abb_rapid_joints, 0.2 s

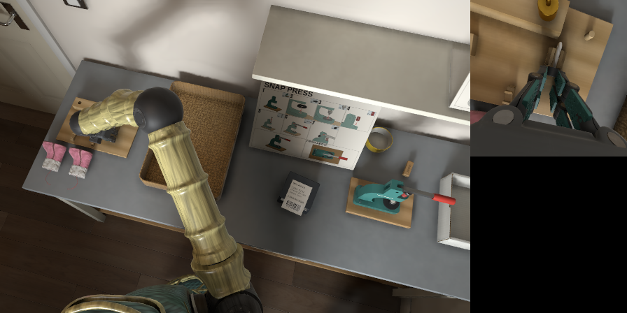R joints 121 2 31 91 116 43 103, 823 -5 35, 21 -15 -97, -61 -80 -1, 17. Torso joints 629. Base. Camera 95 -222 1370, 32 -14 -94, -37 -93 1
MoveAbsJ [120.5,1.5,31.0,90.7,115.6,43.5,103.3], vmax, fine, tool0;
g_MoveTo 16.6;
Set_torso [629.3];
Set_base [0.0,0.0,0.0];

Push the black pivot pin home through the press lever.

MoveAbsJ [120.7,1.6,31.2,90.8,115.7,43.6,103.2], vmax, fine, tool0;
g_MoveTo 0.0;
